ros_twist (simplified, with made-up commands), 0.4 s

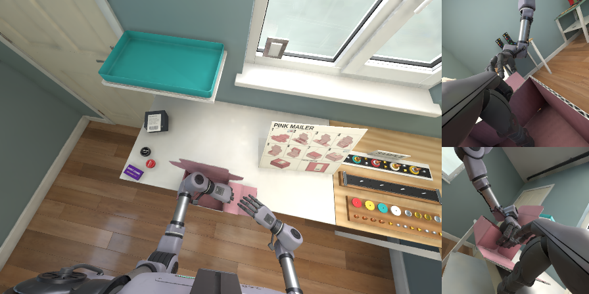R 221 -118 835, 38 63 -67, 34 58 74, 91, tips 15 -7 124, 25 99 125, 5 99 125, -15 99 122, -39 97 106. L 251 -21 812, -7 -29 -95, 21 93 -30, 33, tips 15 9 124, 20 -37 111, 5 -40 110, -10 -39 106, -26 -37 95. Base. Head 7 69. Camera 216 6 1644, 36 4 -93, 12 -99 0

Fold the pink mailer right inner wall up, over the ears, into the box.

right_twist: {linear: {x: 0.006, y: 0.059, z: 0.150}, angular: {x: 0.00, y: 0.00, z: 0.00}}
right_gripper: {position: 0.089}
right_thumb: {thumb_x: 0.002, thumb_y: 0.004, thumb_z: 0.002}
right_index: {index_x: 0.000, index_y: 0.000, index_z: 0.000}
right_middle: {middle_x: 0.000, middle_y: 0.000, middle_z: 0.000}
right_ring: {ring_x: 0.000, ring_y: 0.000, ring_z: 0.000}
right_little: {little_x: 0.000, little_y: 0.000, little_z: 0.000}
left_twist: {linear: {x: 0.000, y: 0.000, z: 0.000}, angular: {x: 0.00, y: 0.00, z: 0.00}}
left_gripper: {position: 0.033}
left_thumb: {thumb_x: 0.000, thumb_y: 0.000, thumb_z: 0.000}
left_index: {index_x: 0.000, index_y: -0.007, index_z: 0.007}
left_middle: {middle_x: 0.000, middle_y: 0.000, middle_z: 0.000}
left_ring: {ring_x: 0.000, ring_y: 0.000, ring_z: 0.000}
left_little: {little_x: -0.003, little_y: -0.014, little_z: 0.011}
cmd_vel: {linear: {x: 0.000, y: 0.000}, angular: {z: 0.000}}
head: {pan: 0.00, tilt: 0.00}
